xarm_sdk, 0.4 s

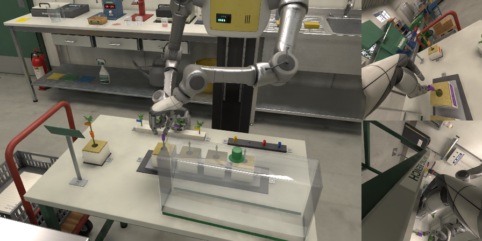R 451 -172 36, 98 17 -14, -17 98 5, 0, tips 18 43 122, 20 56 123, 7 47 77, -11 44 69. L 659 -183 164, 10 -7 -99, -41 91 -10, 6, tips 16 -34 134, 17 -67 136, 7 -46 78, -11 -44 71. Base. Camera 1500 142 776, -81 -24 -54, -27 96 -3
right.set_servo_cartesian([451.1, -172.0, 36.3, 159.1, 81.4, 168.9])
right.set_gripper_position(0)
right.move_thumb(18.4, 42.5, 121.7)
right.move_index(19.6, 56.4, 122.9)
right.move_middle(6.9, 47.1, 77.3)
right.move_ring(-10.8, 43.6, 69.0)
left.set_servo_cartesian([658.9, -183.2, 163.7, -174.0, 3.9, -155.2])
left.set_gripper_position(53)
left.move_thumb(15.8, -33.8, 134.2)
left.move_index(17.1, -67.1, 135.8)
left.move_middle(7.1, -45.7, 77.6)
left.move_ring(-10.8, -43.6, 70.7)
base.move(0.0, 0.0, 0.0)

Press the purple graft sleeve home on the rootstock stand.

right.set_servo_cartesian([451.2, -172.1, 36.2, 159.5, 81.4, 169.4])
right.move_thumb(18.4, 46.5, 120.7)
right.move_index(19.6, 53.4, 121.9)
right.move_middle(6.9, 47.2, 72.7)
right.move_ring(-10.8, 44.7, 65.0)
left.set_servo_cartesian([656.5, -191.6, 152.2, -174.1, 3.9, -155.2])
left.move_thumb(15.9, -33.6, 134.2)
left.move_index(17.1, -67.1, 135.9)
left.move_middle(7.1, -46.6, 79.6)
left.move_ring(-10.8, -43.7, 71.1)
base.move(0.0, 0.1, 0.0)
